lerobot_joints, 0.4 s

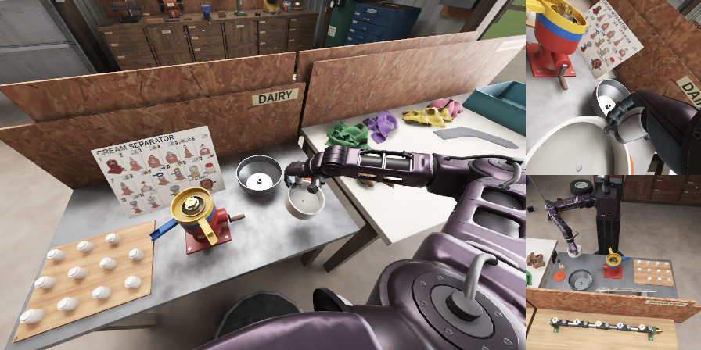R joints 72 76 -92 121 60 -41 25, 437 -232 195, 0 0 -100, 86 51 0, 0, tips 13 34 104, 20 43 104, 5 43 105, -9 36 47, -18 35 43. Torso joints 696. Base. Head -18 50. Camera 124 -27 683, 61 -20 -77, -31 -95 0
{"j1.pos": 71.7, "j2.pos": 76.0, "j3.pos": -91.6, "j4.pos": 121.1, "j5.pos": 60.5, "j6.pos": -40.9, "j7.pos": 25.0, "grip.pos": 0, "thumb_x.pos": 12.6, "thumb_y.pos": 33.7, "thumb_z.pos": 103.8, "index_x.pos": 19.9, "index_y.pos": 42.9, "index_z.pos": 104.4, "middle_x.pos": 5.3, "middle_y.pos": 43.4, "middle_z.pos": 104.6, "ring_x.pos": -8.8, "ring_y.pos": 35.6, "ring_z.pos": 47.2, "little_x.pos": -18.3, "little_y.pos": 35.4, "little_z.pos": 42.8, "t1.pos": 696.4, "forward.pos": 0.0, "left.pos": 0.0, "turn_left.pos": 0.0, "pan.pos": -18.0, "tilt.pos": 50.0}

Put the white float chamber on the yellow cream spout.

{"j1.pos": 76.2, "j2.pos": 61.1, "j3.pos": -86.9, "j4.pos": 124.5, "j5.pos": 56.2, "j6.pos": -56.2, "j7.pos": 40.8, "grip.pos": 0, "thumb_x.pos": 18.4, "thumb_y.pos": 69.2, "thumb_z.pos": 81.1, "index_x.pos": 15.2, "index_y.pos": 27.1, "index_z.pos": 95.5, "middle_x.pos": 3.3, "middle_y.pos": 26.2, "middle_z.pos": 93.6, "ring_x.pos": -9.0, "ring_y.pos": 35.8, "ring_z.pos": 47.1, "little_x.pos": -17.9, "little_y.pos": 35.4, "little_z.pos": 42.7, "t1.pos": 696.1, "forward.pos": 0.0, "left.pos": 0.1, "turn_left.pos": 0.0, "pan.pos": -17.9, "tilt.pos": 50.0}
